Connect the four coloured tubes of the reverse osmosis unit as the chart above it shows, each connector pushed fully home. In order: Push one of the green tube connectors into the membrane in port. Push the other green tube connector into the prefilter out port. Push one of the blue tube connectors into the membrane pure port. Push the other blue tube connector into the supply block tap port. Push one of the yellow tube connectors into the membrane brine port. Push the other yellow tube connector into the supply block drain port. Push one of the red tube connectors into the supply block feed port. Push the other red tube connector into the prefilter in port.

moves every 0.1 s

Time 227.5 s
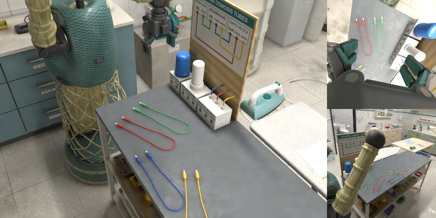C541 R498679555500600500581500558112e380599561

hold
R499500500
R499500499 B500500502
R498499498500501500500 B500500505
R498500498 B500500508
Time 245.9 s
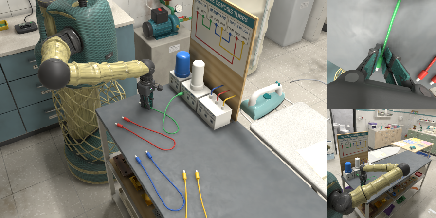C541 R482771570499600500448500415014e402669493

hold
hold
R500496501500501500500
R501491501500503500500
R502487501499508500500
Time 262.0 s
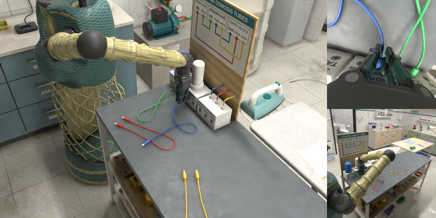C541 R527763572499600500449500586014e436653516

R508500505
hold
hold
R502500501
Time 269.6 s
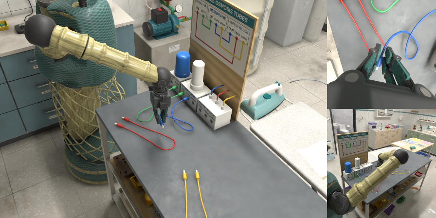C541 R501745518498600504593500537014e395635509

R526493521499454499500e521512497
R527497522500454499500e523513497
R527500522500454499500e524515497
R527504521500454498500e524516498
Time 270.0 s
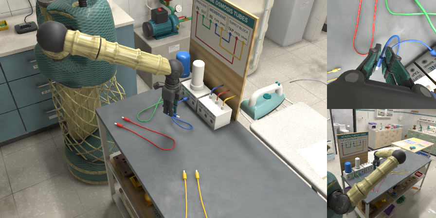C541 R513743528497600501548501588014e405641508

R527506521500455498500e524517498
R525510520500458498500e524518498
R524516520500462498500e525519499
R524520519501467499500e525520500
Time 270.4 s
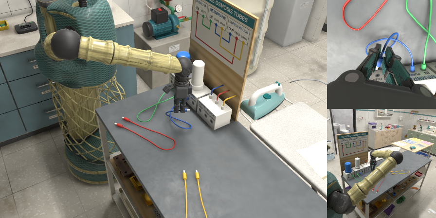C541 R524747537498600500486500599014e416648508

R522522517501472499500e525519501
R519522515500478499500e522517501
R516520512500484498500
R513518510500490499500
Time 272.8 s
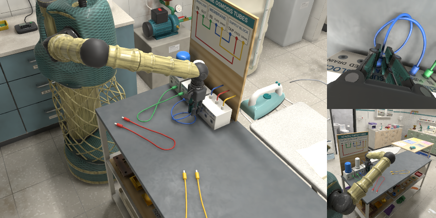C541 R543762549499600499449500586014e438660514

R502500502
R499500501
R498500501
R498500500501500499500
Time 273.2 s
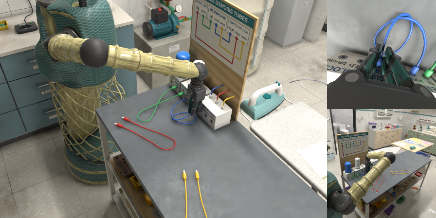C541 R542762549500600499449501586014e437659514

hold
hold
R499500501500500500520
hold
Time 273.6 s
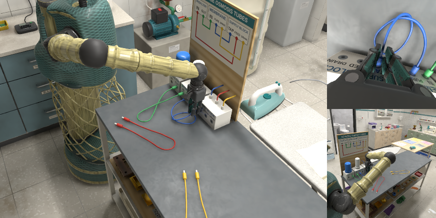C541 R542762549500600500449500586020e437660513

hold
hold
R500498500500500500506
R499493500
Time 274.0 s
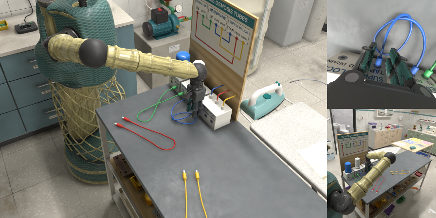C541 R542762549500600500449500586040e436659513

R498487498500499500500e495498498
R497482495500497500500
R497479490500495500500
R496477483500493500500
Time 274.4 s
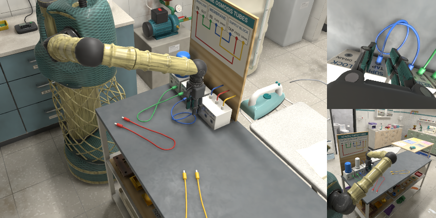C541 R541756547500600500447500585040e433657512

R494477476500491500500
R493477468500488500500e480501487
R492479459500486501500e479506485
R491484453500484501500e479508485
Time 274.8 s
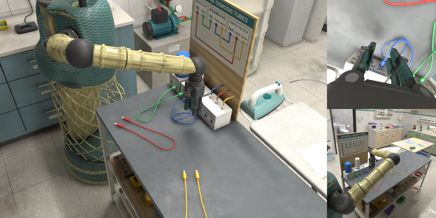C541 R539746535500600500434500575040e425657507

R491489447500482500500e480510485
R492495443500482500500e482513485
R492499440500482500500e485515486
R492500439500481500500e487516487
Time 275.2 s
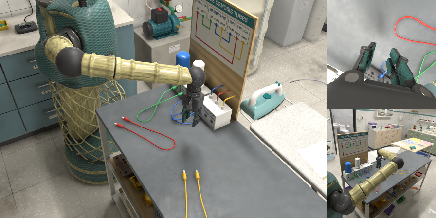C541 R535742512500600501417500555040e417663501

R492500440499481500500e489516489
R491502440499482500500e492517490
R492505441499482500500
R492509443499482500500
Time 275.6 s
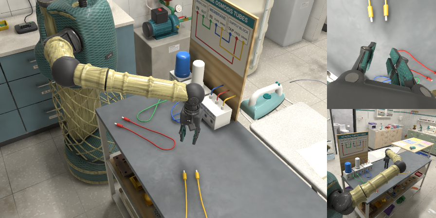C541 R531743482500600501404499527040e413670496

R493512447499483500500
R494515453499485500500e502519495
R496516460499488499500e503520495
R496517467499490499500
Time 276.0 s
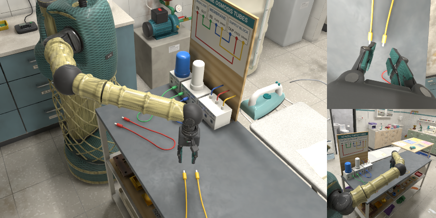C541 R528749461500600501400500505040e414678494

R497516475499492500500
R498514483499494500500
R500511489
R500508493
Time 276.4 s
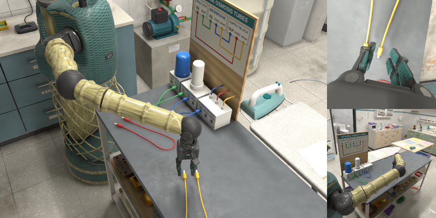C541 R527755452500600500400500495040e416683493

R500504497
hold
hold
hold
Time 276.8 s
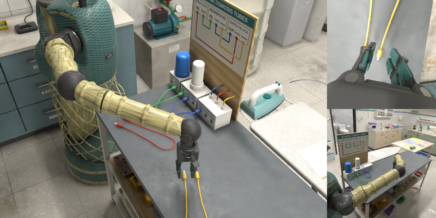C541 R527757451500600500400500496040e416683493

hold
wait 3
R501499502
hold
R500499501
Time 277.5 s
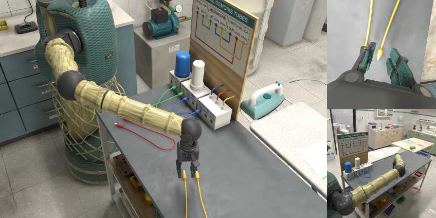C541 R527757451500600500400500496040e416683493

hold
R500500500500499500490
R500505501
R500510501
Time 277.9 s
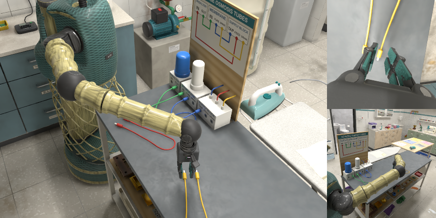C541 R527757451500600500400500495030e416683493

R500516500
R500520500e501513497
R500522501
R500521501500499500500
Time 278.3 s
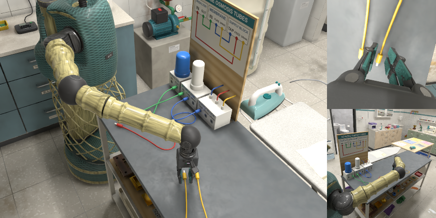C541 R527767451500600500400500495030e416688492

R500515501
R500510501
R500505501
hold
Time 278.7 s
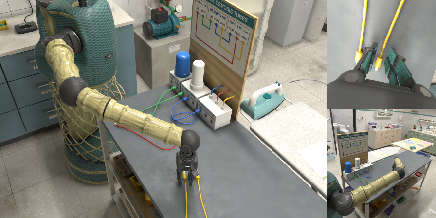C541 R527771451500600500400500494030e417690492

hold
R500499501500500500470
hold
hold
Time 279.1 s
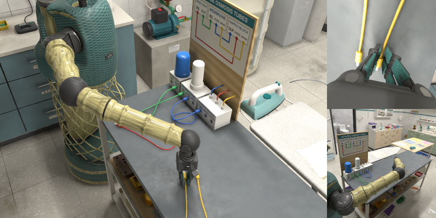C541 R527771451500600500400500494014e417690492

R500499500
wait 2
R500495502
R500490503500501500500
R500482506500503500500
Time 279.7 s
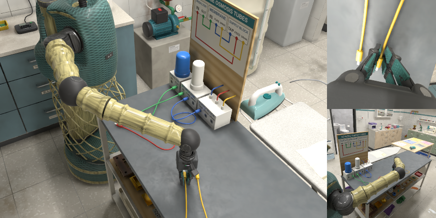C541 R527769451500600500400500494014e416689492

R501476508500505500500
R501469513500507500500e494485501
R500464519500509500500
R499463526500512501500
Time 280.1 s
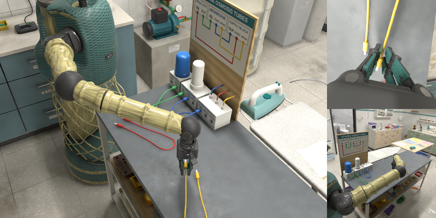C541 R527759456500600500400500503014e414682493

R500461533500514501500
R500465541500516500500e490477503
R499470548501518500500
R498478554501519500500
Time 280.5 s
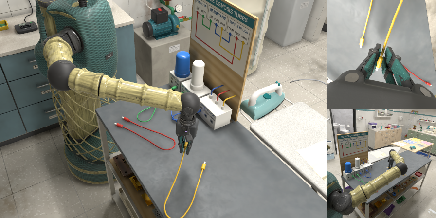C541 R527742474501600499404501528014e409671494

R499485559501519501500
R499492563501518501500e497482506
R499496565501518501500e499485506
R498499565501519500500e502484508
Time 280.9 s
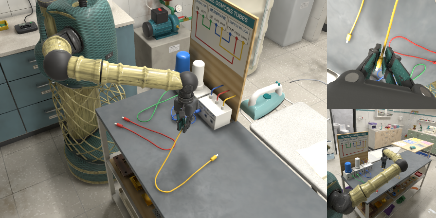C541 R526738500500600499415500553014e407661497

R498502565501519500500e506485509
R499505565501518500500e510486510
R499509564501517500500e514486512
R499516560501515500500e517489512
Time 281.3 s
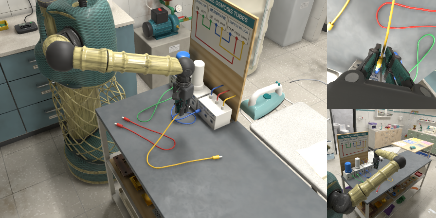C541 R525740528501600500433501574014e411654502

R500522555501513500500e520494511
R502526549501511500500e523498511
R504529543501508500500e524502511
R504529535500505500500e524505510
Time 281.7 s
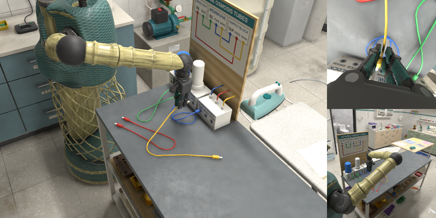C541 R525749547500600500445500584014e420653507

R504527528500504500500e521506508
R505522520
R505517514
R505512508
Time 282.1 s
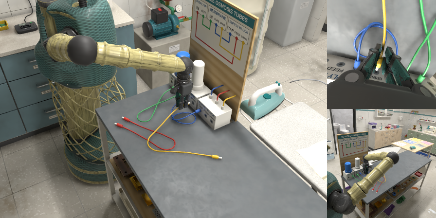C541 R527760558500600500449500586014e428655510

R504507505
R502502503
hold
R500499500
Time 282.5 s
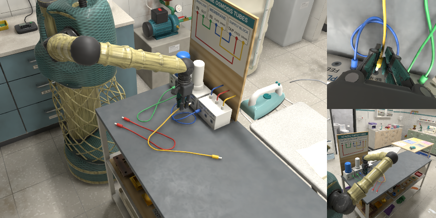C541 R528762560500600500449500586014e430655511

hold
hold
hold
R503501502
R506503503
